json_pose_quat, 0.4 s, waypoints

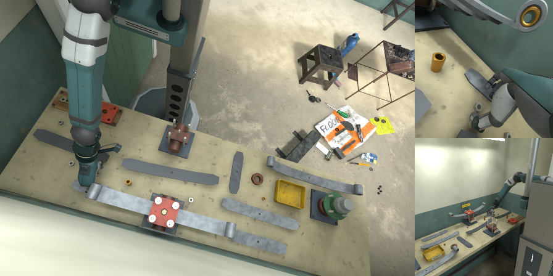R 57 650 16, 2 -11 -99, -1 99 -11, 43, tips 15 8 118, 15 87 119, 6 44 74. Base. Camera -219 740 866, -10 -41 -91, -95 -24 21
{"arm": {"position": [0.057, 0.650, 0.016], "rotation": [0.009, -0.006, 0.998, -0.055], "gripper": 0.043, "thumb": [0.015, 0.008, 0.118], "index": [0.015, 0.087, 0.119], "middle": [0.006, 0.044, 0.074]}, "base": [0.000, 0.000, 0.000]}

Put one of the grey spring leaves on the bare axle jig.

{"arm": {"position": [0.015, 0.640, 0.013], "rotation": [-0.008, -0.005, 0.998, -0.062], "gripper": 0.042, "thumb": [0.015, 0.007, 0.119], "index": [0.017, 0.086, 0.119]}}
